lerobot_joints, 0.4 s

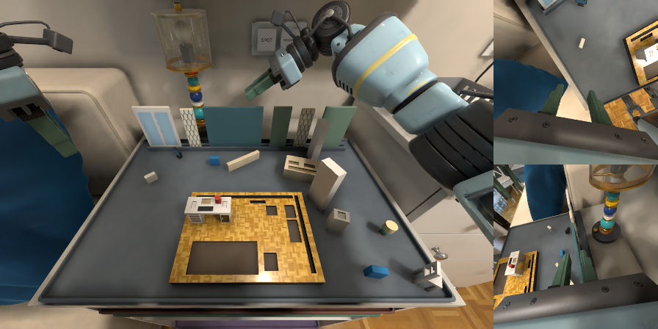R joints 123 13 -64 47 -64 79 -56, 677 -10 196, 0 79 -61, 100 0 0, 18. L joints -28 121 85 105 -70 105 5, 473 323 196, 1 -1 -100, -68 -74 0, 45. Torso joints 317. Base. Head 0 45. Camera 223 0 389, 71 0 -71, 0 -100 0
{"right_j1.pos": 123.3, "right_j2.pos": 13.0, "right_j3.pos": -64.4, "right_j4.pos": 46.9, "right_j5.pos": -64.5, "right_j6.pos": 79.0, "right_j7.pos": -56.0, "right_grip.pos": 17, "left_j1.pos": -28.1, "left_j2.pos": 120.8, "left_j3.pos": 85.3, "left_j4.pos": 104.8, "left_j5.pos": -70.4, "left_j6.pos": 104.6, "left_j7.pos": 5.0, "left_grip.pos": 41, "t1.pos": 316.5, "forward.pos": 0.0, "left.pos": 0.0, "turn_left.pos": 0.0, "pan.pos": 0.0, "tilt.pos": 45.1}

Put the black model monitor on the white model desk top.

{"right_j1.pos": 123.4, "right_j2.pos": 12.7, "right_j3.pos": -64.4, "right_j4.pos": 46.6, "right_j5.pos": -64.5, "right_j6.pos": 79.0, "right_j7.pos": -56.0, "right_grip.pos": 23, "left_j1.pos": -28.1, "left_j2.pos": 120.7, "left_j3.pos": 85.3, "left_j4.pos": 104.8, "left_j5.pos": -70.4, "left_j6.pos": 104.6, "left_j7.pos": 5.0, "left_grip.pos": 41, "t1.pos": 316.5, "forward.pos": 0.0, "left.pos": 0.0, "turn_left.pos": 0.0, "pan.pos": 0.0, "tilt.pos": 45.0}
